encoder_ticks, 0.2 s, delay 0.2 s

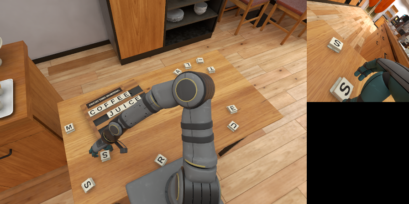R joints 28 48 55 126 -20 9 -52, 352 236 49, 0 0 -100, 13 99 0, 50, tips 13 8 104, 20 71 105, 5 71 105. Torso joints 594. Base. Camera 62 129 794, 50 -23 -84, -42 -91 0
2372,2593,2679,3482,1820,2146,1455,50,13,8,104,20,71,105,5,71,105,594,0,0,2048

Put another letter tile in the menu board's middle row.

2326,2643,2627,3459,1796,2119,1438,49,13,9,104,20,69,105,5,69,105,594,0,0,2048
